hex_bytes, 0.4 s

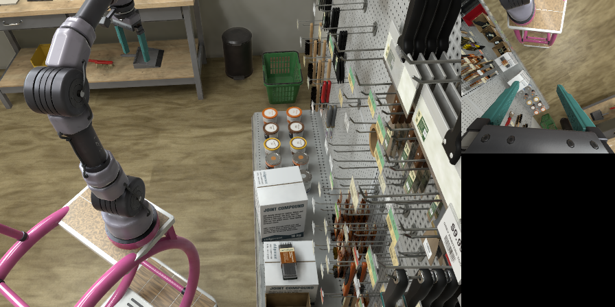R -350 712 1090, 0 100 0, -81 0 58, 80. Camera 2035, -6 74 67, 100 7 0

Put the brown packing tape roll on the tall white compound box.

7C87A08218107ED7E3233
